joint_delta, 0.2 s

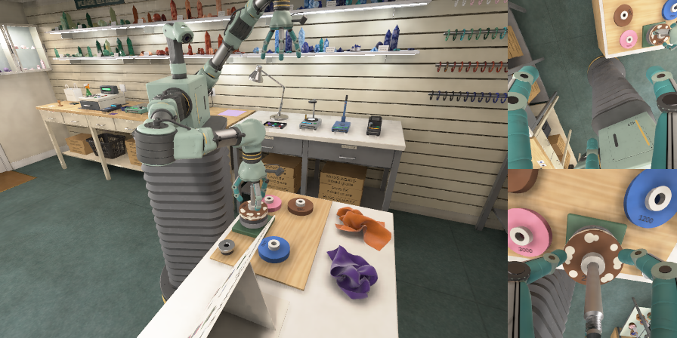R joints 92 77 -100 125 -125 99 -33, 360 -385 122, 0 0 -100, -63 -78 0, 76, tips 0 -46 146, 40 23 147, -40 23 147. L joints 141 -5 -109 45 -94 143 -95, 453 -30 557, 0 0 -100, 0 -100 0, 142, tips 0 82 147, 71 -41 147, -71 -41 147. Torso joints 475. Base. Camera 439 -1125 604, -9 89 -44, 100 8 -3

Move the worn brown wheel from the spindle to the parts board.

R482498496495494478509490t500508500i492496500m507496500 L500499499499500500499500
